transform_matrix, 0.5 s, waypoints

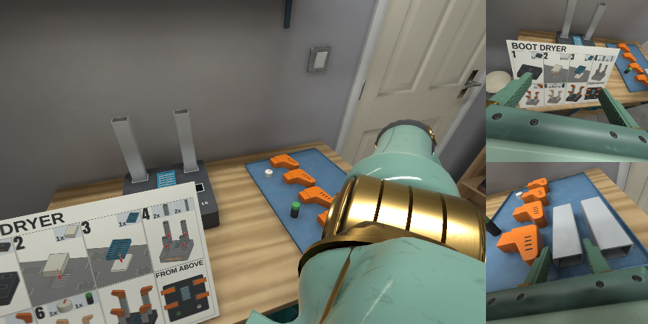R 17 -638 28, 73 -56 -40, -60 -80 1, 52. L 397 38 365, 45 -69 -57, -83 -56 3, 110. Base. Head -58 36. Camera 115 -75 560, 42 -69 -59, -85 -52 0
right matrix: 0.322 -0.601 0.731 0.017 -0.231 -0.799 -0.555 -0.638 0.918 0.010 -0.397 0.028; gripper: 0.052
left matrix: 0.342 -0.827 0.447 0.397 -0.459 -0.561 -0.688 0.038 0.820 0.030 -0.572 0.365; gripper: 0.110
base: 0.000 0.000 0.000
head: -1.018 0.630

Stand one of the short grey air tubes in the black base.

right matrix: 0.323 -0.601 0.731 0.018 -0.232 -0.799 -0.555 -0.638 0.918 0.010 -0.397 0.045; gripper: 0.033
left matrix: 0.341 -0.827 0.447 0.397 -0.459 -0.561 -0.688 0.038 0.820 0.030 -0.572 0.365
